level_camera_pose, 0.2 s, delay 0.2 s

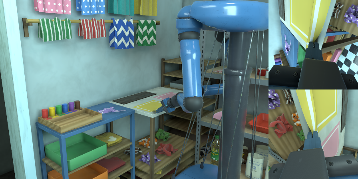R 310 576 1840, -60 58 55, -42 -82 40, 2. L 161 576 1680, -60 57 56, 42 82 -39, 2. Base. Camera 1323, 0 24 97, 100 1 0
R578644710440558555458418540002 L540644670440557556542582461002 B500500500

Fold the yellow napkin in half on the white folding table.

R576636711443562553454422542002 L539636672443562554545578458002
